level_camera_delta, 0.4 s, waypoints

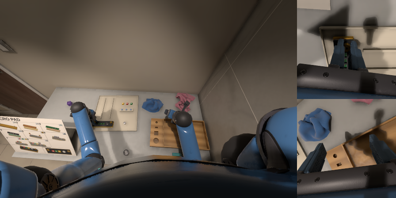R 163 678 310, 2 87 50, 92 18 -34, 94. L -405 798 304, 0 100 0, 19 0 98, 14. Base. Camera 840, 0 84 54, 100 0 0

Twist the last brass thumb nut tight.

R500500500 L500499500500579500515 B500500500
